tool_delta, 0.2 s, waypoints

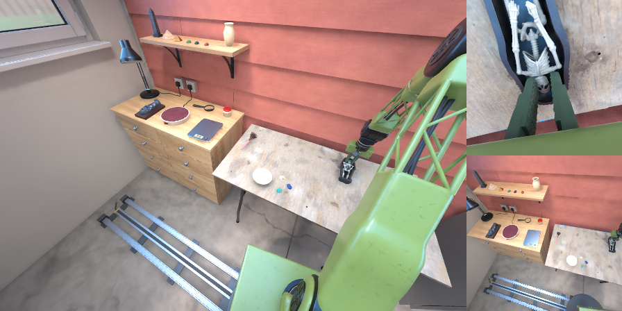R 689 709 606, 0 100 0, -84 0 55, 19. Base. Camera 1488, 0 73 68, 100 0 0

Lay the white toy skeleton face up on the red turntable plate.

R500500501500500500492 B500500500
